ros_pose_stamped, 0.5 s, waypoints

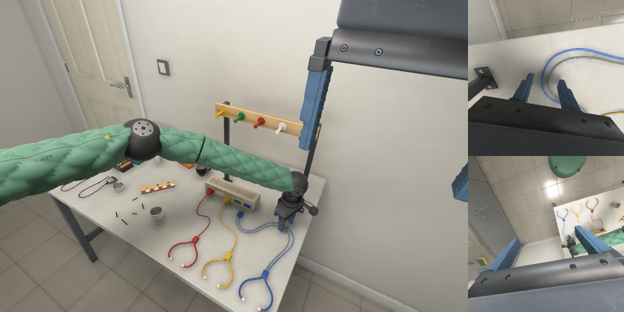R 488 -419 648, 0 0 -100, 0 100 0, 110. L 891 -261 27, 0 0 -100, -95 30 0, 48. Camera 283 -403 760, 69 44 -58, 54 -84 1
right_pose: {position: {x: 0.4875, y: -0.4193, z: 0.6481}, orientation: {x: 0.000, y: -1.000, z: -0.001, w: 0.001}}
right_gripper: {position: 0.1100}
left_pose: {position: {x: 0.8911, y: -0.2607, z: 0.0269}, orientation: {x: 0.592, y: -0.806, z: -0.001, w: 0.000}}
left_gripper: {position: 0.0482}

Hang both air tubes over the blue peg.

right_pose: {position: {x: 0.4873, y: -0.4192, z: 0.6482}, orientation: {x: 0.000, y: -1.000, z: 0.000, w: 0.001}}
left_pose: {position: {x: 0.8911, y: -0.2603, z: 0.0107}, orientation: {x: 0.592, y: -0.806, z: -0.001, w: 0.000}}
